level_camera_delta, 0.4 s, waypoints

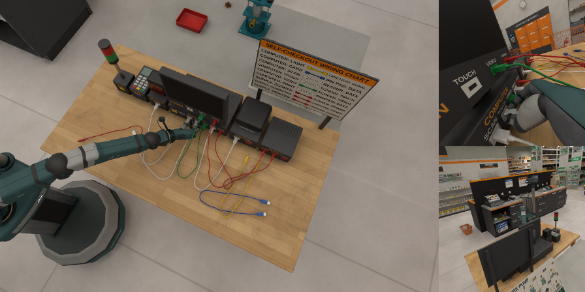R -119 1192 560, 35 47 81, 91 3 -41, 0, tips 11 40 122, 15 63 125, 7 45 63. Base. Camera 2088, 0 94 35, 100 0 0

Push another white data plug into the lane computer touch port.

R499506508500499500501t509533482i508462480m500500499 B500500500
